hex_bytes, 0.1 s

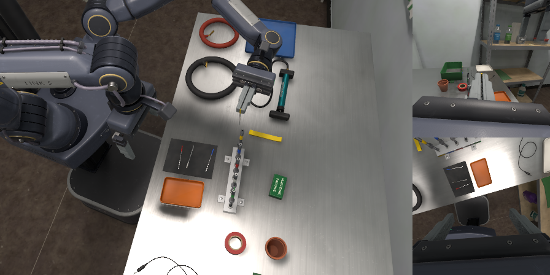R -151 602 337, 0 100 0, -37 0 -93, 110. L 88 677 452, -38 8 -92, -92 4 39, 2. Camera 939, -1 88 47, 100 1 0

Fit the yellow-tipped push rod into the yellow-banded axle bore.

8008008008008008000007B57D680281882A7FDFFF
